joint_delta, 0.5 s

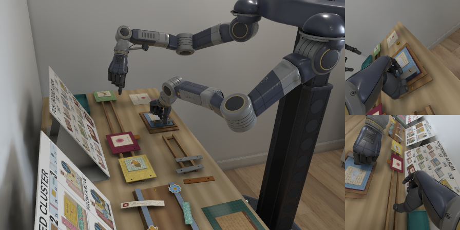R joints 49 70 -62 53 92 -84 -74, 586 -323 141, 5 -1 -100, 35 94 1, 45, tips 15 5 124, 15 88 125, 6 44 74, -10 40 66, -21 39 59. L joints -2 58 -80 66 71 -48 -32, 445 -182 29, 10 -3 -99, 1 100 -3, 7, tips 17 -31 107, 18 -62 108, 6 -45 66, -10 -41 59, -22 -41 54. Torso joints 590. Base. Camera 815 923 639, -32 -84 -44, -94 33 4

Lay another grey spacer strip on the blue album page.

R500500500500500500500501t500499500m500500499r500500500l500500500 L497487499487498512487497t500498499i501504498m500500500r500500500l501500499 B500500500
